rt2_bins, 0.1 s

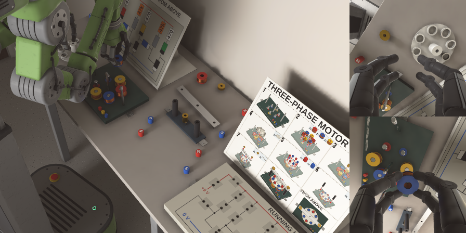R 406 -100 918, 1 -1 -100, 100 8 1, 17, tips 19 -16 146, 18 17 145, -18 16 146, -18 -16 146. L 374 135 890, 0 0 -100, 89 46 0, 32, tips 19 24 146, 18 -24 146, -18 -25 146, -18 25 147. Base. Camera -427 -1011 2005, 52 40 -75, 62 -79 0

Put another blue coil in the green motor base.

0 124 136 121 128 128 124 252 128 128 128 128 128 128 128 128 128 128 128 128 128 128 128 128 128 128 189 128 128 128 128 128 128 128 128 128 128 128 128 128 128 128
